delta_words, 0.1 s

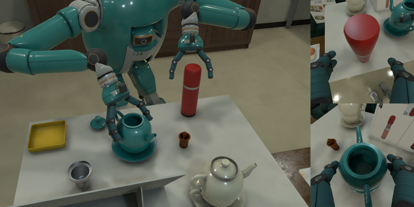R -68 592 608, 48 71 -51, -73 0 -69, 115, tips 0 -66 147, 12 66 148, -12 67 147. L 134 543 826, 2 77 -64, -100 8 6, 124, tips 0 71 146, 12 -70 146, -12 -70 146. Base. Camera 1450, 0 64 77, 100 0 0

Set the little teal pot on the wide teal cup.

R left 12 up 29 away 3 cw 1 open 11t500492500i500507500m500506500 L right 0 open 1t500500500i500499500m500500500 B500500500
